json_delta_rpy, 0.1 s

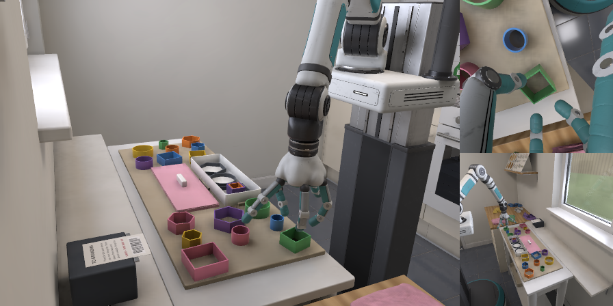R 477 324 81, 0 -1 -100, -23 97 -1, 52, tips 0 -34 147, 110 -36 132, 20 28 147, -20 27 147, -112 -36 129. Base. Camera 930 947 496, -40 -85 -34, -91 41 2

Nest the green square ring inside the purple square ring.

{"arm": {"position": {"x": 0.7, "y": -0.3, "z": -0.5}}}
